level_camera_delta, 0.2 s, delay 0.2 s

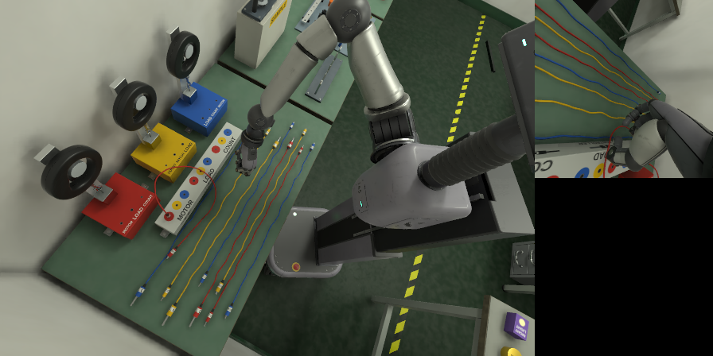R 36 765 342, -49 86 14, 32 32 -89, 11, tips 14 23 91, 14 56 92, 5 37 62, -8 34 55. Base. Camera 891, 16 92 36, 99 -17 0

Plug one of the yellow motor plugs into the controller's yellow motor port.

R596509573516482465501t499500500i500500500m500500500r500500499
